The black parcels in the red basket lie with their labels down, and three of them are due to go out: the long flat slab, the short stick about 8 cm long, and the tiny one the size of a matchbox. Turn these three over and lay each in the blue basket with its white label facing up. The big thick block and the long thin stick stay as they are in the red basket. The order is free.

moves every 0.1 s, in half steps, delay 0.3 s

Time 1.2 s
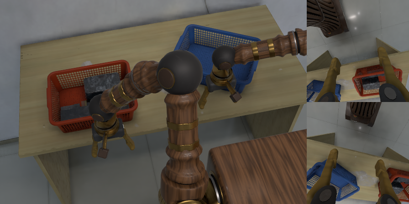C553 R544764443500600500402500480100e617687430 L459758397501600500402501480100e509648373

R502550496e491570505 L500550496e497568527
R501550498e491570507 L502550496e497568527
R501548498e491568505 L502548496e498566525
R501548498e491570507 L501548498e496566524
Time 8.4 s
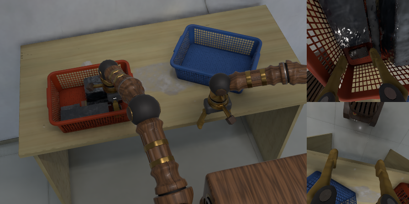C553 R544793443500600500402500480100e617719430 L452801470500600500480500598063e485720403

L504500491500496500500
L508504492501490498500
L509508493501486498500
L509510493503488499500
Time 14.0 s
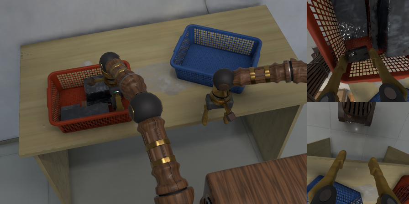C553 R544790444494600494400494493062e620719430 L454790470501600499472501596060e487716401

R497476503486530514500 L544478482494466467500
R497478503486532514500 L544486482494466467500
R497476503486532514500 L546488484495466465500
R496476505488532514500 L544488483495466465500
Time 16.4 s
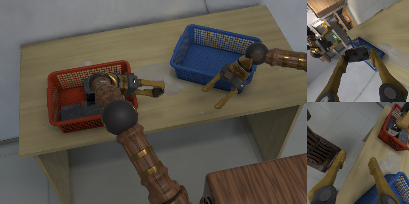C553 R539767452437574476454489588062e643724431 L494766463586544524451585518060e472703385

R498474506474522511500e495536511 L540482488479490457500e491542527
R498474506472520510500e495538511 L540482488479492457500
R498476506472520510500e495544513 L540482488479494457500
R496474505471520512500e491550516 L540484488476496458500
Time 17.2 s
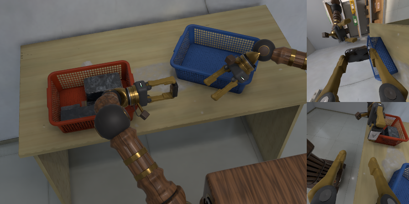C553 R537759455422557473478515596062e648731432 L508761460596505528498599489060e466707384

R498476506470518509500 L535484489476500458500
R498474506471518512500e490538509 L535484489476500458500
R498476506471518512500e490540509 L535482489478500458500
R498474506471518512500e490544509 L534484490476500458500
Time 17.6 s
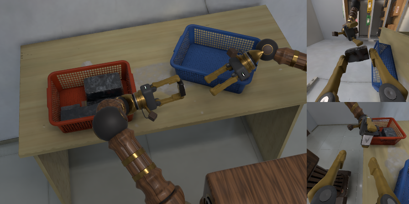C553 R537755456416547473487531594062e650736432 L514758459595486529522594476060e464711386

R498476506469518511500e491540507 L534484490476500458500
R498474506472518510500e488538508 L534486490476500458500
R498476506472518510500e491538505 L532486490478498458500
R498478504476516510500e489536506 L528486490480500464500
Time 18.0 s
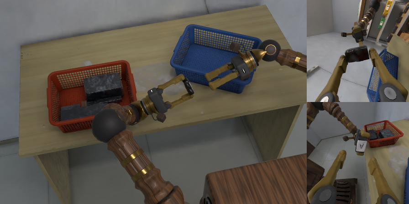C553 R536751458411537474494546588062e652741433 L520756458589467532544582463060e463715387

R499486502484510506500e487530505 L518490492487500475500
Re479522509
hold
R500498496
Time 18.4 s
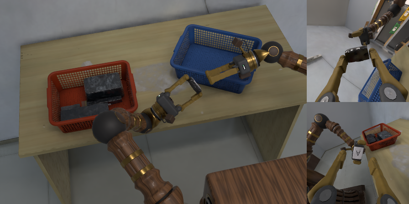C553 R536747459406527479500560580062e653746432 L525753457578451538562563453060e462721390

L502500496
hold
hold
hold
R500496494
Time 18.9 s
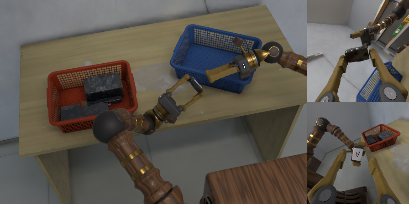C553 R536747459406527479500561579062e653746433 L525753457577450539563561453060e462721390

hold
hold
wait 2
R483510489
R466522482499502497500
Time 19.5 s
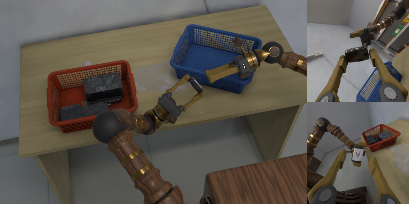C553 R536746459406527479500561579062e653746432 L526753457577450539563561453060e462721390

R456530475
R458526476
R465522479
R475516483
R484510487
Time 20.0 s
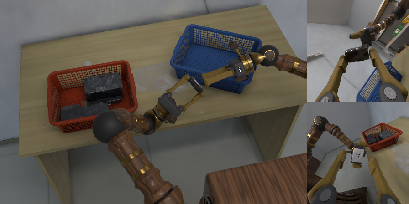C553 R532749457406528479501561579062e651747433 L526753457577450539563561453060e462721390

hold
hold
hold
R502498496502500501465
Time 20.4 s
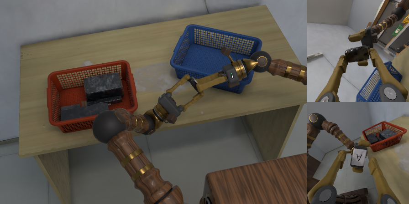C553 R526753455406528479501562579062e648747434 L526753457577450539563561453060e462721390

hold
hold
R499498497500500500500
hold
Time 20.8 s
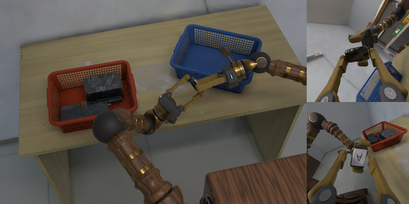C553 R526753454406528479501561579052e648747434 L526753457577450539563561453060e462721390

hold
hold
hold
L501498498500500500524
hold
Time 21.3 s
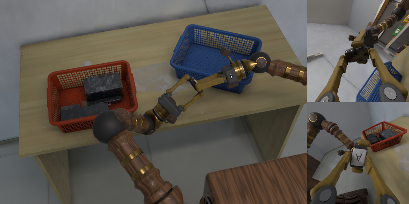C553 R526753455406528479501561579035e648748434 L525753457577450539563561453060e462721390

hold
R502498496
hold
hold
hold
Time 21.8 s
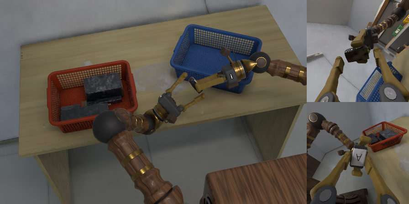C553 R526753455406527479500561579035e647748434 L525753457577450539563561453084e462721390

hold
R523488512498504495500 L472516484499498502500
R543482527496508490500 L442532474495498502500
R553490539492514482500 L418534479481494503500
R543506542489520474500 L414522493470490505500e473496471
R536520543487524469500 L416508509459486505500
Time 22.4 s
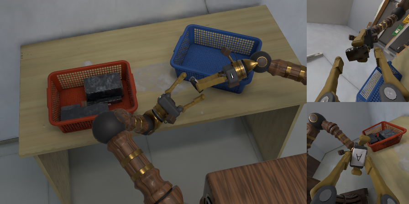C553 R528752456406528480502562579035e648747434 L524754456577450539564561453084e462721390

R532524543486528466500 L420500515456486506500
R533524542487528464500 L421498517455486505500
R534524544487528464500 L421498517455486505500
R534524542487528464500 L421500517455484505500e507462477
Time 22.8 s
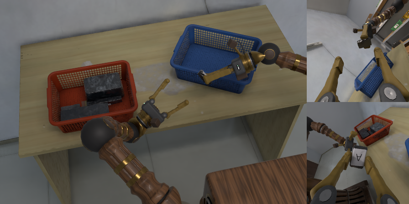C553 R535754463410541488520565573035e652741432 L509758456576460552565554446084e455719383

R534524542486528466500 L422500515454484507500
R534524542486530466500 L422500515454484507500
R534524542488530467500 L422500515456484506500
R534526542490532468500 L421504517456482506500
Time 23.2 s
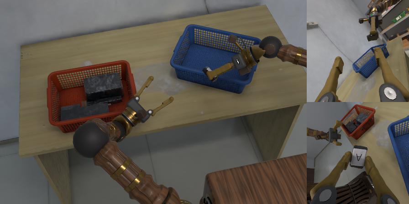C553 R541759472420560499547564561035e651729431 L494759459571481567569539438084e453709372

R534526542490532468500 L420506516456480506500
R536524543491534468500 L420506516455478503500e535478519
R536522543493534469500 L420508515457478504500e538482529
R536524543495534470500 L420510515457476504500
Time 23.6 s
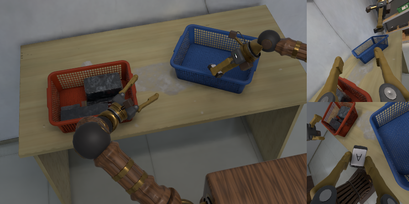C553 R546763479431573506566558548035e648724430 L482759462566499575573526437084e455703368

R536524543495536470500 L418512516459476505500
R536524543497536471500 L418514516460472503500
R535524541500536470500 L416518515462472504500
R537522541500536470500 L418520514462470504500
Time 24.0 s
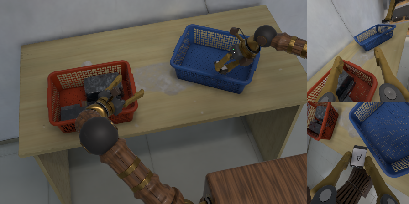C553 R552767487447584514583547531035e642719429 L468761465555520581580512442084e461697367

R537522541501538472500 L418520514464468504500
R537522541503538473500 L418522514464466504500e539524568
R538522539504538474500 L419522512465466505500e537532572
R536522539504538474500 L419526512465466505500
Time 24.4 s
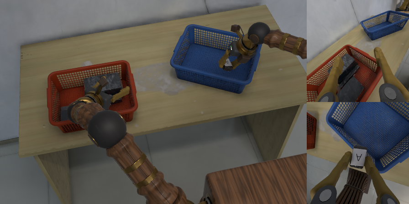C553 R558771495467592522594532511035e634715429 L454764468542540582589501454084e466695370

R537522537504538474500 L419526512467464506500
R537524537503540473500 L419528512467462506500
R537532535504538474500 L420528510470462505500
R533556529504534476500 L421528508470462505500
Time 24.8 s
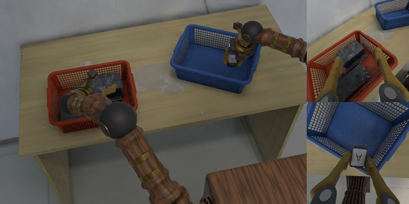C553 R564775503486595528598517489035e626715429 L440769471525557578596496472084e472696378

R528586520504528480500 L421528508470462505500
R520610510 L423528509470464505500
R513616501502508494500 L425526508470464505500
R507604494 L436524504474468504500
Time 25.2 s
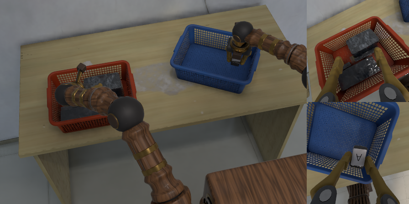C553 R570782510507595530595503469035e614720430 L426774474508572569600495494084e476701386

R504584491 L448518500479474504500
R504560491 L466514499486480503500
R504542491 L476508496490486502500
R504522491 L488504493495492502500
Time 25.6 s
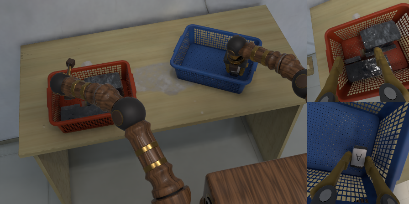C553 R571801512512595530593499463035e610731433 L414778476494583556599498515084e476713395

L497500492
hold
hold
hold
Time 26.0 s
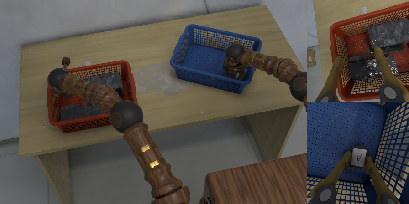C553 R571808512512594531593500463035e610735433 L409780476489586550597500522084e474720397

R504498491
hold
hold
hold
R504498491502500501516
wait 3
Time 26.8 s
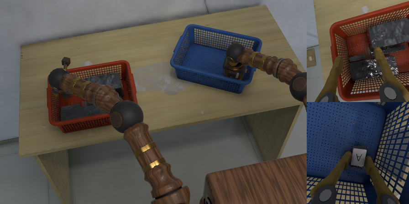C553 R571808512512594530593500463035e610735433 L409780476488586550597500522084e474720398

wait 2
R504462491499500497500 L495528491
R504428491 L487558490500502500500
R502388490 L485582489
R503374488500500500500 L489580489
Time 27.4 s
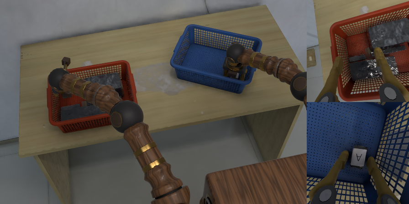C553 R571808512512594531593500463051e610735433 L409780477488586550597500522084e474720398

R508370486 L499564491
R510382482 L501548492502500501500
R510418482 L504528491
L504512491
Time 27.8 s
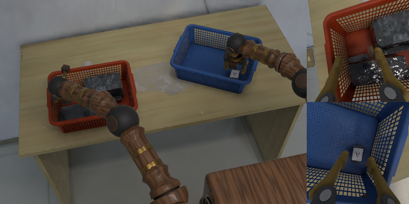C553 R571794512513594530593499463051e610728432 L406791476489586550598500521084e470727398

hold
hold
hold
hold
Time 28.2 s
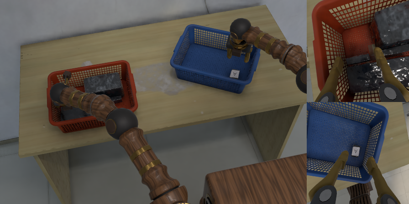C553 R571778511513595530593499463051e610722430 L406798476489586550598500521084e469730399

L506498492
L505504493
L505508493
L505512493502500501500
L503512493
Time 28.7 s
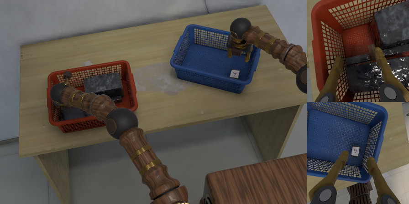C553 R572778511513595530593499463051e610722430 L406798476489586550598500521084e469730399

L506510492
L503510493
L505512493
L504512495
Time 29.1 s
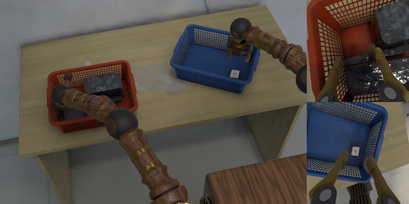C553 R572778511513595530593499463051e610722430 L406800477489586550598500521084e469731399

L505514493
L505516493
L507520494
L505514493
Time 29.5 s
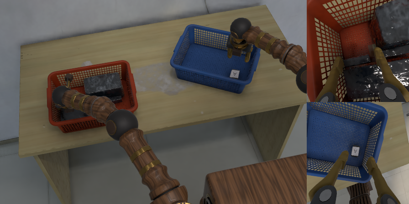C553 R572778511513594530593499463051e610722430 L406802477488585551598501521084e469732399

L505510493
hold
hold
hold
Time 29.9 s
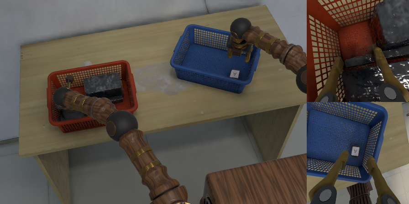C553 R572778511513594530593499463051e610722430 L407804477489585551598500521084e469734399

hold
L508506492499500502500
hold
L509508493
R504500491 L506510492
L504514491
L500516489
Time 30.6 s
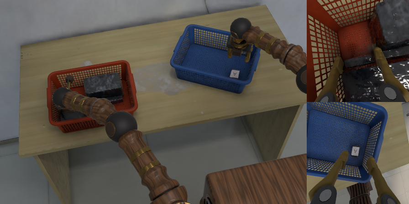C553 R572778511513594530593499463051e610722430 L407805478490585551598500521084e468734399

L502516490497500501500
L502512490
hold
hold
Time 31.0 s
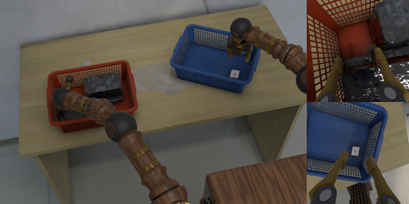C553 R572778511513594530593499463051e610722430 L407805478490585551598499521084e468735399

hold
L502498490501500503490
L502498490502500501490
L504498491502500501490
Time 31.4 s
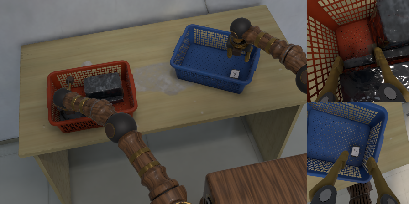C553 R572778511513595530593499463051e610722430 L407807478490586550598500521084e468736399

hold
hold
hold
hold
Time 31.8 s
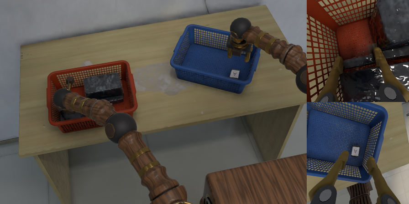C553 R572778511513594530593499463051e610722430 L406807478490586550598500520082e468736399

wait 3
R500496485498500504500 L504460491
R498494480497500507500 L504422491
R494490474495502511500 L506380490
R493488471495502511500 L514366488501504503500
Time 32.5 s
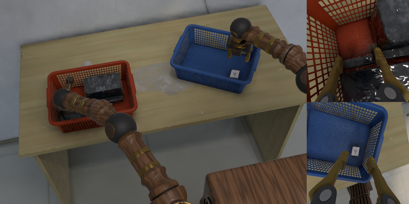C553 R572778511513594530593499463051e610722430 L406807478490586550598500520081e468736399

R486488470495502513500 L524374488503514503500e511470494
R486488470494502515500 L540392488506526507500
R487488469491500516500 L554424485510536508500
R487488469491500516500 L563454485511544511500
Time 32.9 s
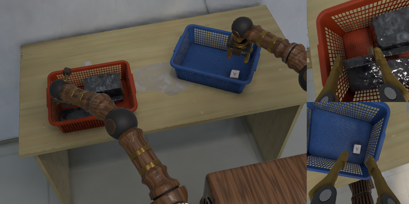C553 R570776509508596528593503463051e612720429 L407791478489586551598500520081e469727398

R485488468491500516500 L563476483511546511500
R485486468493502517500 L563486485511548511500
R485486468493502517500 L564486486511546509500
R485486468493502517500 L564486486513546510500
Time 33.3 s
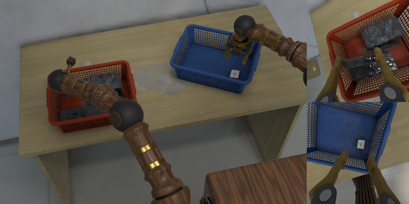C553 R567775505500597523592509462051e615719429 L414777476495583556600504502081e475714395

R484488470491502516500 L563486485513546510500
R484486470491502516500 L564486486511548511500
R484486470491502516500 L565486484511548511500
R484484470491502516500 L565486484511548511500e498508506
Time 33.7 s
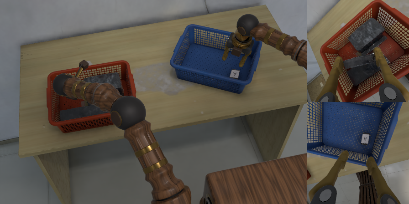C553 R564772501491598519590516461051e619717429 L424775475506579561596512476081e476706390

R484486470492500514500 L563486483511546511500
R486484470492500514500 L563486483512546512500
R486486470491500516500 L565486484512546512500
R484486470491502516500 L563486483515546511500
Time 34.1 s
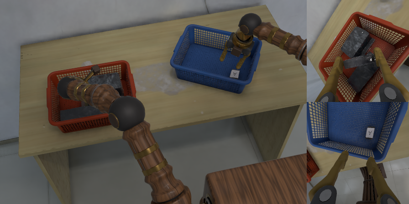C553 R560770496481597513588523458051e623716429 L436772472519575563583522449081e477700385

R484486470491502516500 L563486483515546511500
R484486472491502516500 L565486484517544511500
R484486472491502516500 L565486484518544514500
R484486472491502516500 L566486482520542515500
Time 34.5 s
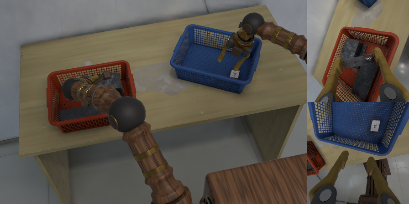C553 R558768493474596509586528457051e625715429 L446771471530573562567530432081e477697383

R484486470491500516500 L566486482521542513500
R486486470492500514500 L565484484521542511500e495510511
R484484470491500516500 L565484484523542512500e495512513
R486484472489502515500 L565484484524542510500
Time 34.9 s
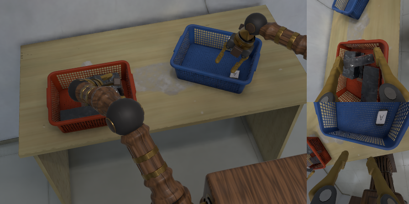C553 R555766489465594505583533454051e628715429 L456769468540569560545543422081e476694379

R484486472489502515500 L566486482526540511500
R484484472490500513500 L565484484528540510500
R484484472492500514500 L565484484528538510500
R484484472489500515500 L565484484529538508500
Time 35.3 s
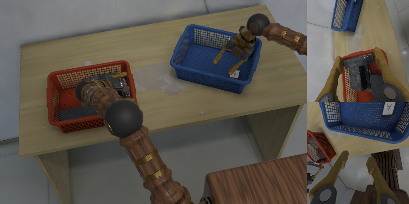C553 R552763485457590500579538452051e632716429 L467767466550564558522556420081e476691375

R484486472489502515500 L565484484531538509500
R484486472489502515500 L564486481532538507500
R484486472490500513500 L563486483534536507500e486522518
R486484472489500515500 L563484483534534506500
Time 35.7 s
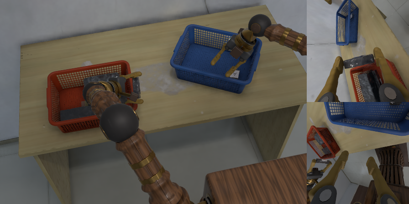C553 R549761481450586495576541450051e634716429 L478764464559558556501569428081e473690371

R484484472489500515500 L563484483534534506500
R486486472489500515500 L562484482534534506500
R484484472489500515500 L562484482537534505500
R486484472490500513500e487536516 L561484484537532505500
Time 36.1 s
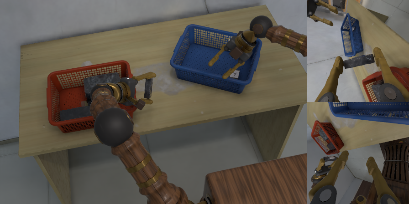C553 R546758476443581490572544447051e636717429 L489762462569550553483581444081e470691369

R484484472490500513500 L562486482537532505500
R484484472490500513500 L562484482537532505500
R484484472489500515500 L562484482537532505500
R484484472489500515500e488536514 L562484482538532503500
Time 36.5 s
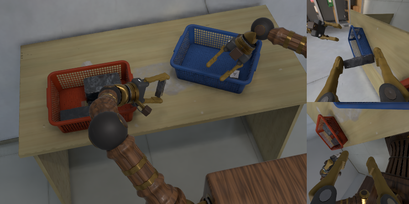C553 R543756473436575485568547444051e638719430 L500760459577542548472590467081e466693367

R483484473489502515500e487540516 L562486482538532503500
R485486474489500515500e487542516 L562486482537532505500
R485486474490500513500e486536514 L560486481537530505500
R487484475490500513500 L560486481537530505500
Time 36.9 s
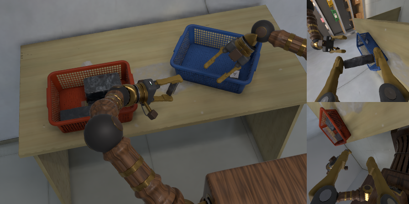C553 R540754468430569481564549441051e640722431 L510758457584535541465593493081e463695368

R487486475491500511500 L557486483535530504500
R490488478492500510500e484532513 L552488485532528502500e518524551
R494492484495500507500 L535490489523518503500
hold
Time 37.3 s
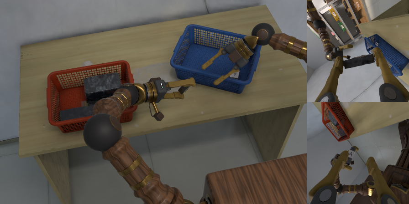C553 R537751465425562477560550438051e642726432 L521756455590529532464591520081e462698370

R500498496499500502500
hold
R502498496 L502498496500500500500
hold
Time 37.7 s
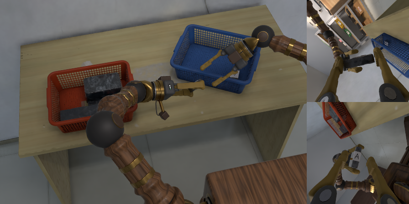C553 R536750462422557475558550436051e642728432 L527754453593526524466586537081e464699373

R493500486
R477502473
R464504461
R457502456
